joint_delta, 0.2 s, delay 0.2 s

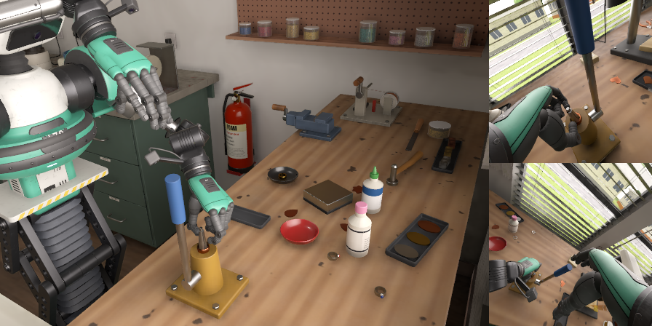R joints 131 27 -93 100 -87 88 -107, 431 -6 432, 0 0 -100, 100 0 0, 96, tips 15 -12 123, 21 106 124, 4 106 125, -13 107 122, -28 104 102. L joints 36 30 -39 112 35 -77 44, 493 49 136, 0 -28 -96, -99 16 -5, 16, tips 17 -25 106, 17 -68 108, 6 -43 74, -10 -40 65, -21 -39 58. Torso joints 432. Camera 985 -458 680, -53 71 -46, 82 57 -5

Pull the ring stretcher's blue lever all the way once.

R499502501500501499499476t500517501i500482501m500483500r500483500l500492504 L530494513509520461503511t498507500i499492499m500500500r500499501l500500501
